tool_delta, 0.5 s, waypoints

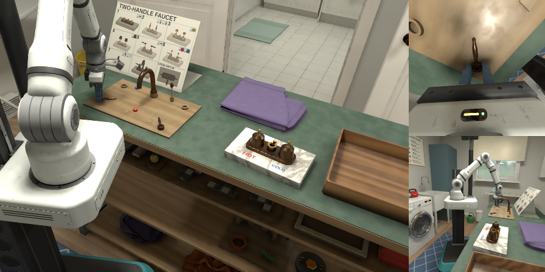R -373 729 1156, -5 100 0, 13 0 -99, 23. Base. Camera 753, 3 61 79, 100 -6 0

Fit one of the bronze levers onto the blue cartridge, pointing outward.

R611639435501502520477 B500500500
